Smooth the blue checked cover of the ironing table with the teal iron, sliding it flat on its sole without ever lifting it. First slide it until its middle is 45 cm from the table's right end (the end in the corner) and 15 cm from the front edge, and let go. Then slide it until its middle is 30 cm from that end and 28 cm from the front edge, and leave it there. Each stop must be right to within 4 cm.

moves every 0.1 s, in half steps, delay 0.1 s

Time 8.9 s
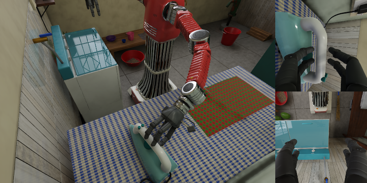C547 R425588511500600500543500410126t518426647i518574647m482574647r482426647e441558586 L512634310434546440459412477038t518527647i518473647m482473647r482527647e575597423

Lt500496499i500506498m500506498r500494498
Lt500486494i500521491m500522491r500479491
Lt500474486i500538478m500539478r500462478
Lt500467481i500546469m500547469r500454469
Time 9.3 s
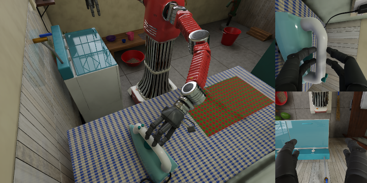C547 R425588511500600500543500410126t518426647i518574647m482574647r482426647e441558586 L512634309435546440459412476023t518519646i518480646m482480646r482520646e575597423

Lr500455470
L504496506t500469482
L509496515i500545471r500456471
L518496529
L527496544
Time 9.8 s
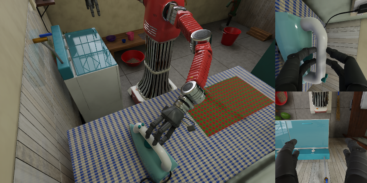C547 R424588511500600500543500410126t518426647i518574647m482574647r482426647e441558586 L513634311435546440459412477021t518518645i518481645m482480646r482519645e578596423

L533498556
L534498564
L536498568
L538498570
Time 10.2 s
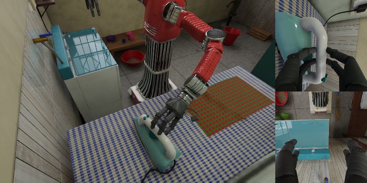C547 R425588511500600500543500410126t518426647i518574647m482574647r482426647e441558586 L519634322435546440459412477021t518518645i518481645m482480646r482519646e596598428

L540496573e581534545
L542496575
R502496502 L538496570
L532496560500502500500
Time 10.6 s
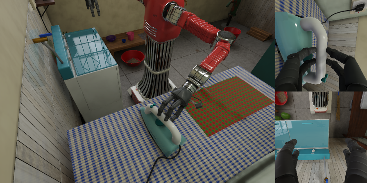C547 R425588511500600500543500410126t518426647i518574647m482574647r482426647e441559586 L527634337435546440459412476021t518518645i518481645m482480646r482519645e613605437

L525496550
L520496535
L513496523
hold
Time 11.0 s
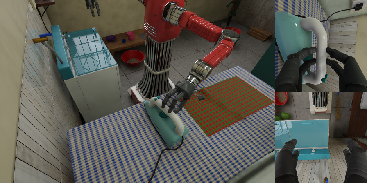C547 R425588511500600500543500410126t518426647i518574647m482574647r482426647e441559586 L532634346435546440459412477021t518518645i518481645m482480646r482519645e622606444

hold
L502496502
hold
Lt500481492i500530486m500531485r500470486
L502494502t500497499i500506499m500506499r500494499
Lt500501500i500500501m500500501r500500501
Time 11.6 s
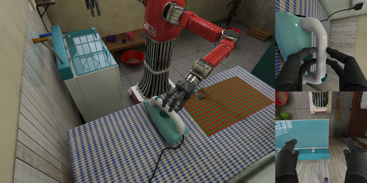C547 R425588511500600500543500410126t518426647i518574647m482574647r482426647e441559586 L532634347434547440459412477022t518518645i518480646m482480646r482519646e623607445

L500494500i500500499m500500499r500501500
L500494500t500501499i500500499m500500499
Lt500501500r500500499
L504492504t500504500i500498499m500498499r500503499
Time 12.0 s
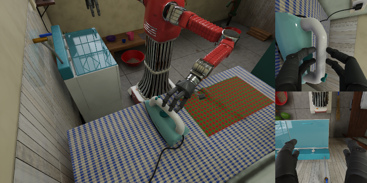C547 R425588511500600500543500410126t518426647i518574647m482574647r482426647e441559586 L532634347434547441459412477027t518520645i518477646m482477647r482521646e623607445

L511488513t500509501i500493500m500493500r500509500
L523480521t500509501i500490500m500491500r500510501e519512519
L538472532502504502500t500507501i500493501m500493500e530516532
L546468537504508502500m500497500e532518536
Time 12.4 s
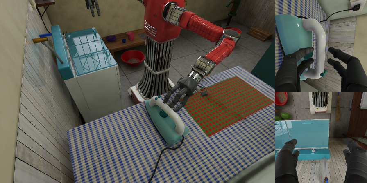C547 R424588511500600500543500410126t518426647i518574647m482574647r482426647e441559586 L535631350434546441459412477042t518529646i518470646m482470646r482529646e626608447

L548468531504510502500r500502500e526516532
L539474522506512504500t500501500e515518521
L523484509504510504500
L512492503502506502500
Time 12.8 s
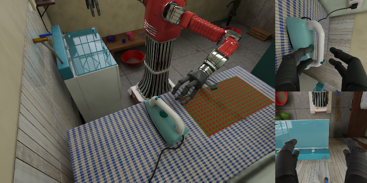C547 R425588511500600500543500410126t518426647i518574647m482574647r482426647e441558586 L544625356429546447460412477047t518531646i518468647m482468646r482531647e631611454

hold
hold
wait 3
L500500498
hold
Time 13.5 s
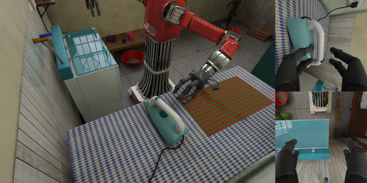C547 R425588511500600500543500410126t518426647i518574647m482574647r482426647e441558586 L545625356428546449459412477047t518531646i518468647m482468646r482531647e631612454

hold
hold
L491506489
L477514477500502498500
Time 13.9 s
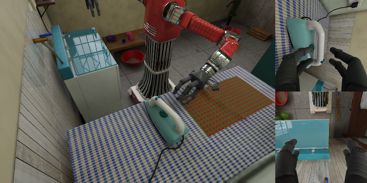C547 R425588511500600500543500410126t518426647i518574647m482574647r482426647e441558586 L545625356428546449459412477047t518531646i518468647m482468646r482531647e631612454

L466522468500504498500
L462524466
L466522472500502500500
L471518478
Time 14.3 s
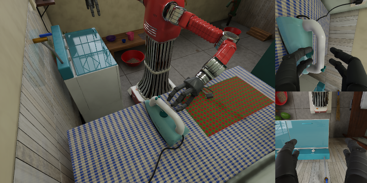C547 R424588511500600500543500410126t518426647i518574647m482574647r482426647e441559586 L537631349427547451458412478047t518531646i518468647m482468646r482531647e625610448

L479512485e481500483
L488506491e488506491
L494500498e494502496
L500496500
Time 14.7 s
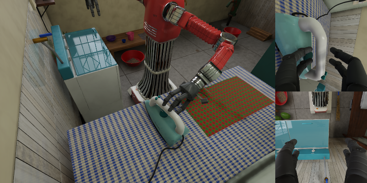C547 R424588511500600500543500410126t518426647i518574647m482574647r482426647e441559586 L533633346427547451458412478047t518531646i518468647m482468646r482531647e621610444

hold
hold
L500500504t500499500i500502500m500501500r500498500
L500502508t500495500i500505500m500505500r500495500
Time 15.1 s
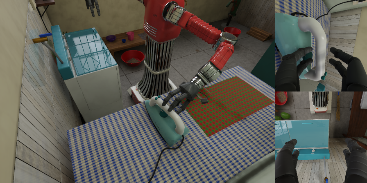C547 R424588511500600500543500410126t518426647i518574647m482574647r482426647e441558586 L533634346427547451458412478047t518531646i518468647m482468646r482531647e621610443

Lt500492500i500509500m500508500r500491500
Lt500490500i500511500m500511500r500489500
Lt500489500i500512500m500512500r500488500
Lt500498500i500502500m500502500r500498500
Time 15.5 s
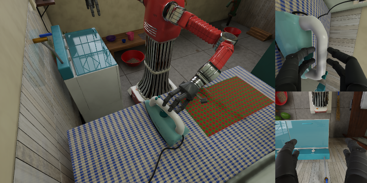C547 R425588511500600500543500410126t518426647i518574647m482574647r482426647e441558586 L533634347427547451458412478032t518524646i518476647m482475646r482524647e622610444

Lt500491496i500515494m500513495r500485494
Lt500478489i500534482m500532484r500467482
L500498500t500467481i500547468m500545470r500453468
L496498492500496500500m500544471
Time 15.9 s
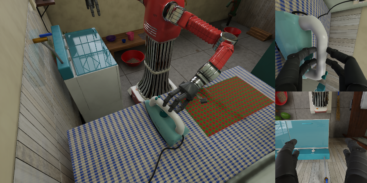C547 R424588511500600500543500410126t518426647i518574647m482574647r482426647e441558586 L532634347427547451458412478022t519519645i518481646m482481645r482519646e621610444

L491498479500492500500i500545470m500543472r500455470
L484498461500486500500r500456471
L477500447500480500500
L470500434500476500500
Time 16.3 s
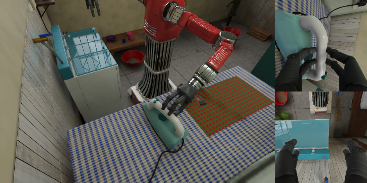C547 R425588511500600500543500410126t518426647i518574647m482574647r482426647e441558586 L530634341431547446460412475021t518518645i518481646m482481645r482518645e619608441

L468500428500472500500
L465500422500470500500
L464500424500470500500
L465500422500470500500
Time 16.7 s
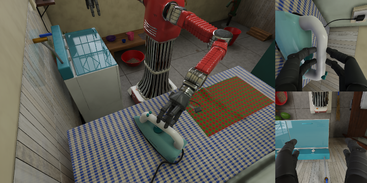C547 R425588511500600500543500410126t518426647i518574647m482574647r482426647e441558586 L524634327441547435464412468021t518518645i518481646m482481645r482518645e606601433

L466500424500470500500
L468500432500474500500
L473500444500478500500
L483500457500484500500
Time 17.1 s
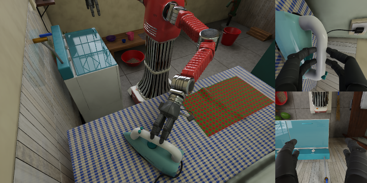C547 R424588511500600500543500410126t518426647i518574647m482574647r482426647e441558586 L516634310457547423472412461021t518518645i518481645m482481645r482518645e587597425

L490500469500488502500
L495500484
hold
hold
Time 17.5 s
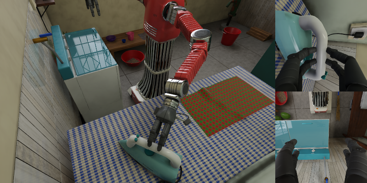C547 R424588511500600500543500410126t518426647i518574647m482574647r482426647e441558586 L514634305462547421475412460021t518518645i518481645m482481645r482518645e577596423

hold
Lt500483493i500526488m500524489r500475489
L502498498t500499500i500501500m500501500r500499500
Lt500501500i500499500m500500501r500501500
Lm500499500
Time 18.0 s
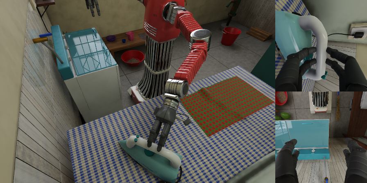C547 R425588511500600500543500410126t518426647i518574647m482574647r482426647e441558586 L514634305462547420475412460024t518520645i518479646m482480645r482520646e576596423

L502498500t500500499
L502496502t500500499i500500499r500500499
L507488512t500504500i500496500m500496500r500504500
L515480525t500511501i500489500m500490500r500511500
L523472543500500500500t500514502i500487501m500487501r500514501
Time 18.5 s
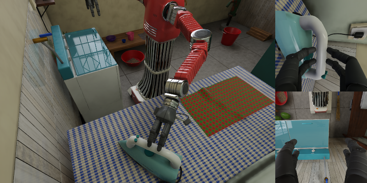C547 R424588511500600500543500410126t518426647i518574647m482574647r482426647e441558586 L514633306462547421475412459028t518522645i518478646m482478645r482522645e578596423

L528462560t500514501i500487501m500486501r500514501
L534454572t500512501i500488501m500487501r500512501
L535448578t500511500i500488500m500488500r500512500
L533446580t500511500i500488500m500488500r500512500e576528535
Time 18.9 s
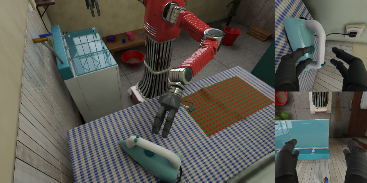C547 R425588511500600500543500410126t518426647i518574647m482574647r482426647e441558586 L520626317462547420475412459059t518538647i518463647m482463647r482537647e595597427

L531446582t500511500i500488500m500488500r500512500e564534534
L531446582t500511500i500488500m500488500r500512500
L529446580t500511500i500488500m500488500r500512500
L528452572t500511500i500488500m500488500r500512500
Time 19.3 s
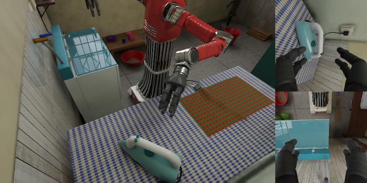C547 R425587511500600500543500410126t518426647i518574647m482574647r482426647e441559585 L527615334462547420476412460087t518552647i518449647m482449647r482551647e610603435

L520460559t500512500i500488500m500488500r500511500
L515472545t500513500i500489500m500489500r500511500
L510480531t500512500i500489500m500489500r500511500
L505488516t500506500i500492500m500492500r500508500
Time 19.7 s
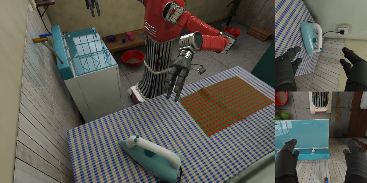C547 R425588511500600500543500410126t518426647i518574647m482574647r482426647e441559585 L531607347462547420476412460118t518568647i518434647m482434647r482566647e617607439

hold
L502498500i500499500m500499500r500501500
hold
hold
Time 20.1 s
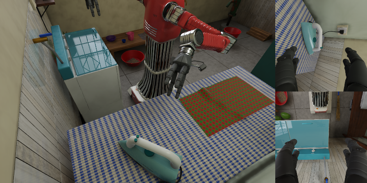C547 R425588511500600500543500410126t518426647i518574647m482574647r482426647e441559586 L532606349462547421476412459126t518574647i518426647m482426647r482574647e617607440

hold
hold
hold
hold
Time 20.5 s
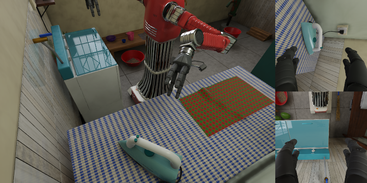C547 R425588511500600500543500410126t518426647i518574647m482574647r482426647e441559586 L532606349462547421476412459126t518574647i518426647m482426647r482574647e617607440

hold
hold
hold
hold
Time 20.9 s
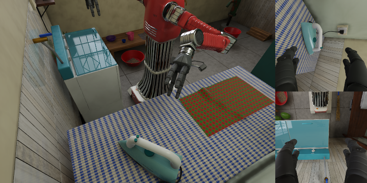C547 R425588511500600500543500410126t518426647i518574647m482574647r482426647e441559586 L532606349462547421476412459126t518574647i518426647m482426647r482574647e617607440

done
